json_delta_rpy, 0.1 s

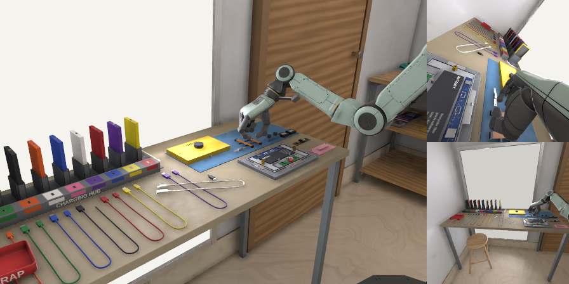R 598 -314 841, 4 2 -100, 94 34 4, 6, tips 22 38 129, 24 74 131, 8 52 89, -13 48 80. Base. Camera 767 991 1388, -2 -92 -39, -100 1 1

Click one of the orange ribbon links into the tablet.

{"arm": {"position": {"x": 6.8, "y": -7.6, "z": -0.6}, "rotation": {"roll": 0.0, "pitch": 0.0, "yaw": 4.1}}}
